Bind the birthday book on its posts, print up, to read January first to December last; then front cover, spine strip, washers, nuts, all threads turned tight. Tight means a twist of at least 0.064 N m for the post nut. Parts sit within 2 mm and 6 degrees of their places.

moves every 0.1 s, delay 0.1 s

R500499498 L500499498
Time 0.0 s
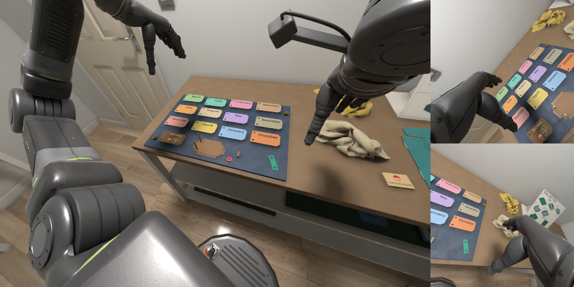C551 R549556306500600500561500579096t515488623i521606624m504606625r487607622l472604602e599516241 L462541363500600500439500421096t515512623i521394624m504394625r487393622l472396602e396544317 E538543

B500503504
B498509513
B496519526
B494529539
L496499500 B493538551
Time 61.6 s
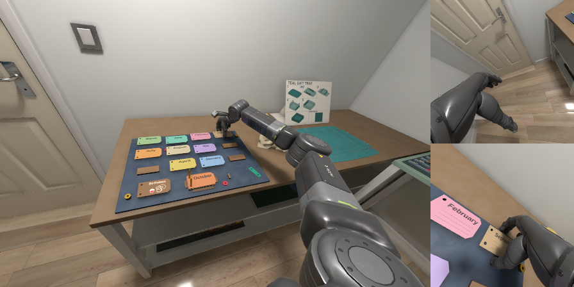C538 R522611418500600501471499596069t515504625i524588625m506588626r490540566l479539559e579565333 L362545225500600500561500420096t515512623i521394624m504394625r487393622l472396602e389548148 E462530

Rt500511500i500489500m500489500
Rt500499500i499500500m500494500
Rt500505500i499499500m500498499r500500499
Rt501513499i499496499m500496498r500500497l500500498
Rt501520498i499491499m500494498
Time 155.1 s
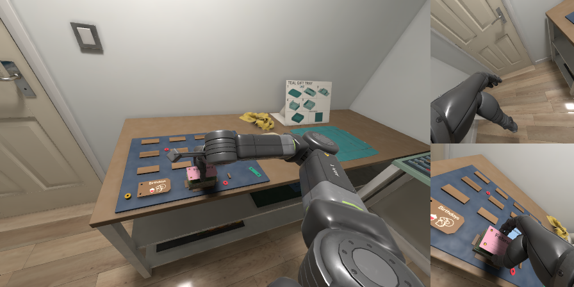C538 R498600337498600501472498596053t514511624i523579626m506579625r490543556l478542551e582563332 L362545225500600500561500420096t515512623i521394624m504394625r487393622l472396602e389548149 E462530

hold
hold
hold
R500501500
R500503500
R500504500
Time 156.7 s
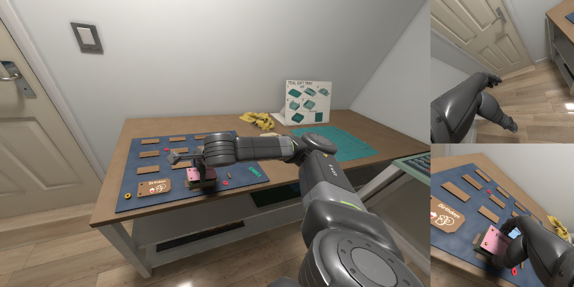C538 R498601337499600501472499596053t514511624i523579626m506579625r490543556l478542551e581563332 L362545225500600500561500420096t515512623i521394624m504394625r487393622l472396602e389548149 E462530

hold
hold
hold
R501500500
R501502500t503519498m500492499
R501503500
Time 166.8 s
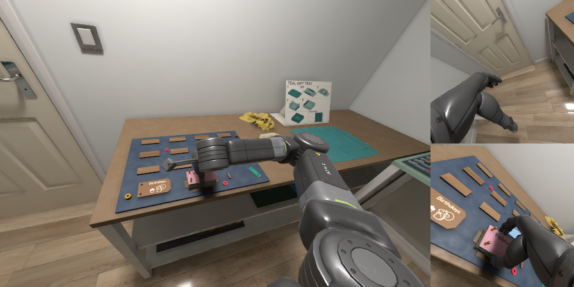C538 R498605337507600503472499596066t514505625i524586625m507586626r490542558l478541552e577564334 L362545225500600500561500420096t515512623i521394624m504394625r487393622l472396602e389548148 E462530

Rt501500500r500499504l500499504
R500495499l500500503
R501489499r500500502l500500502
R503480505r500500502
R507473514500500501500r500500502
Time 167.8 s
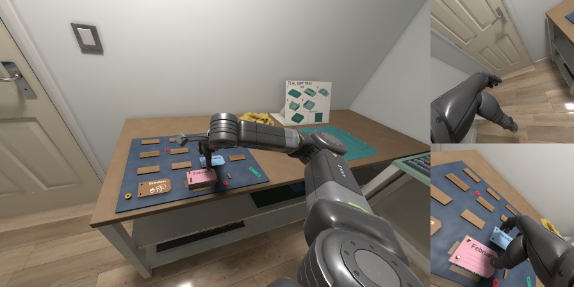C538 R504597354503600502472499596070t515504624i524589625m507589625r490541565l479540559e590561328 L362545225500600500561500420096t515512623i521394624m504394625r487393622l472396602e389548148 E462530

R512516527500500503500
R506510515
R503504506
hold
hold
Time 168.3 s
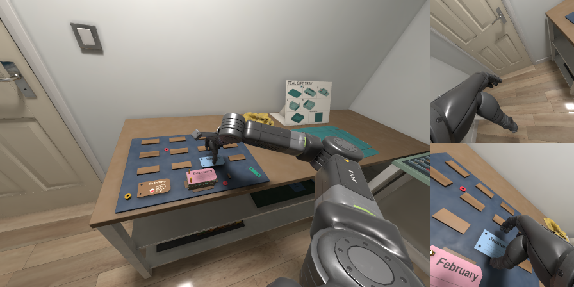C538 R508602364500600501472499596069t515504624i524589625m507589625r490541565l478539560e593562326 L362545225500600500561500420096t515512623i521394624m504394625r487393622l472396602e389548148 E462530

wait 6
R500499499
hold
hold
hold
R500505500
R500510500
R500516500
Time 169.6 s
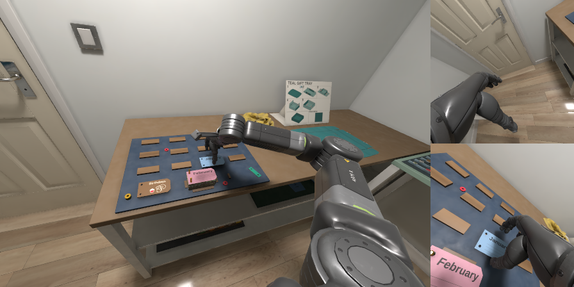C538 R508603364500600502472498596069t515504624i524589625m507589625r490541565l478539560e593562326 L362545225500600500561500420096t515512623i521394624m504394625r487393622l472396602e389548148 E462530

R500517500
R501517499
R501514499e502501499
R501508499e501498500
R500502500
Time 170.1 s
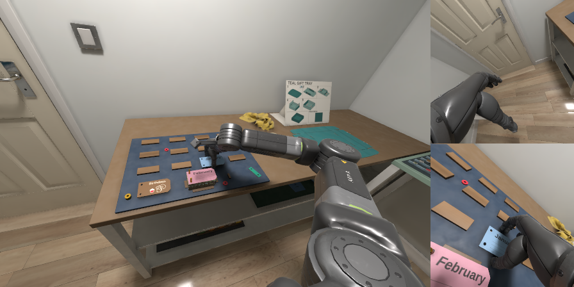C538 R508611363500600501472499596069t515504624i524589625m507589625r490541565l478539560e594564326 L362545225500600500561500420096t515512623i521394624m504394625r487393622l472396602e389548148 E462530

hold
hold
hold
Rt500505500i500494500m500494500
Rt500511500i500488500m500489500
Rt500512500i500487500m500488500
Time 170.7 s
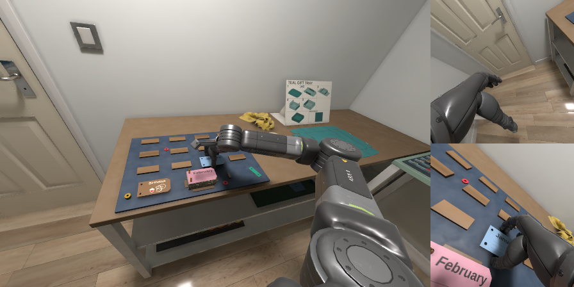C538 R508611363500600501472498596068t515505624i524588625m507588625r490541565l478539560e594563326 L362545225500600500561500420096t515512623i521394624m504394625r487393622l472396602e389548148 E462530

Rt500511500i500495500m500495500
Rt500502500i499499500m499500500
Rt500509499i499497499m499497499r500500499l501501498
Rt501515498i499492499m500493498r500500497
Rt501517498i499491499m500492498l501500497
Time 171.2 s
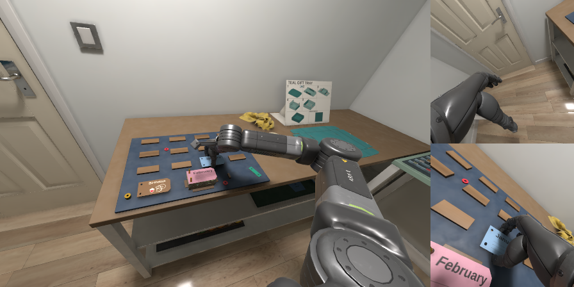C538 R508611363500600501472499596055t515511625i524581625m506581625r490541565l479539559e594563326 L362545225500600500561500420096t515512623i521394624m504394625r487393622l472396602e389548148 E462530

R501496500t501518498i499489499m500490498r500500497l501500497
R501491500r500500497
R501483499l500500498
R500474498r500500497l500500498
R499468493
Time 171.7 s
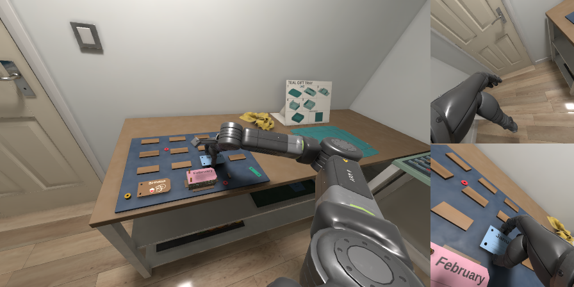C538 R508608363500600501472498596053t515512624i523579625m506580625r490541561l479539555e594562326 L362545225500600500561500420096t515512623i521394624m504394625r487393622l472396602e389548148 E462530

R497466484r500501497l500501498
R494473471
R491483459
R491493454r499501498l500501498
R491499455
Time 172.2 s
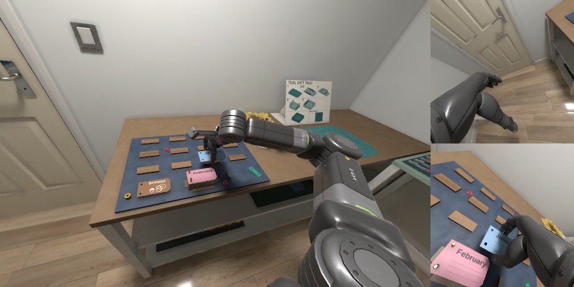C538 R505595354499600502472498596053t515512624i523579625m506580625r490541558l479540553e592560327 L362545225500600500561500420096t515512623i521394624m504394625r487393622l472396602e389548148 E462530

R493503465
R495505476
R498505487
R500503494
hold
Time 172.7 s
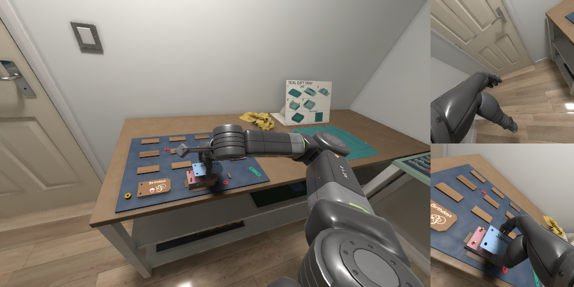C538 R502597338500600502472498596053t515512624i523579625m506580625r490542556l478541551e586561330 L362545225500600500561500420096t515512623i521394624m504394625r487393622l472396602e389548149 E462530

hold
hold
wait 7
R495499498
R491499497e489498506
R488500496
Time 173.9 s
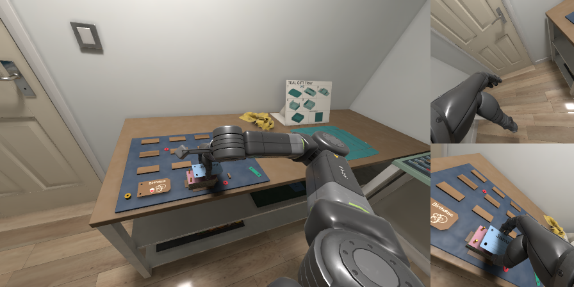C538 R502597338500600501472498596053t515512624i523579625m506580625r490542556l478541551e586561330 L362545225500600500561500420096t515512623i521394624m504394625r487393622l472396602e389548149 E462530

R490502497
R493504498
R497504499
R500504500
R501503500
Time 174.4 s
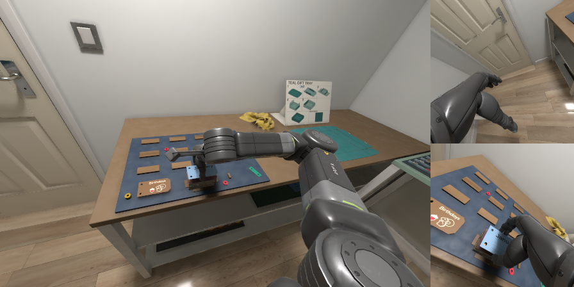C538 R497598337500600501472499596053t515512624i523579625m506580625r490542556l478541551e581562333 L362545225500600500561500420096t515512623i521394624m504394625r487393622l472396602e389548149 E462530

hold
R501501499
hold
hold
Rt500519498m500492499r500501500l500501500
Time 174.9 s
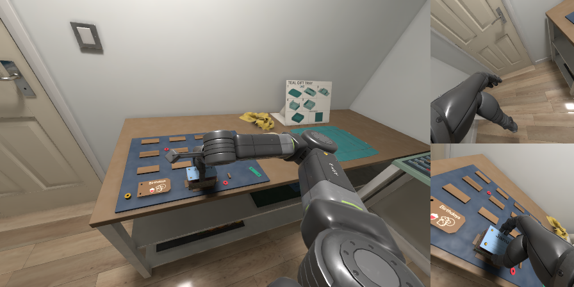C538 R497599337500600501472499596053t515512624i523579625m506580625r490542556l478541551e581562333 L362545225500600500561500420096t515512623i521394624m504394625r487393622l472396602e389548149 E462530

hold
hold
R501501500
R501503500500500501500
R501504500
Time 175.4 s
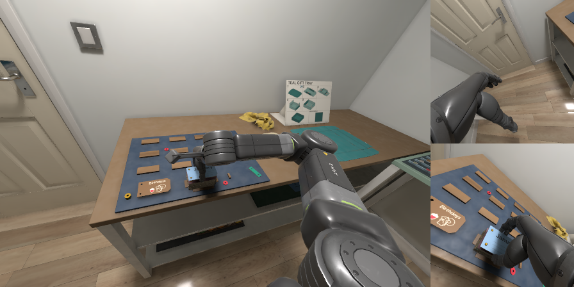C538 R497600337500600501472498596053t514512624i523579625m507580625r490543556l478542551e581562333 L362545225500600500561500420096t515512623i521394624m504394625r487393622l472396602e389548149 E462530

R501504500
R501502500
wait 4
R501500500
Rt502519497i500491499m499491498
hold
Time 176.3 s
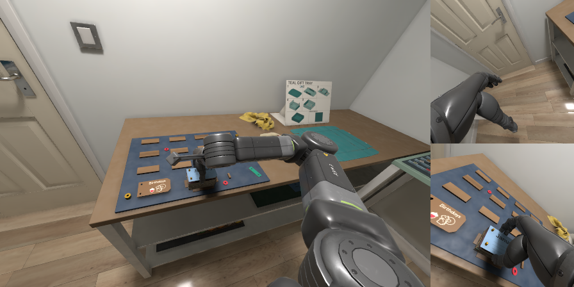C538 R497601337499600501472498596053t514512624i523579625m507580625r490543556l478542551e581563332 L362545225500600500561500420096t515512623i521394624m504394625r487393622l472396602e389548149 E462530

hold
R501501500500500499500
R500503500501501498500
R500504500501501498500
R500504500501501498500
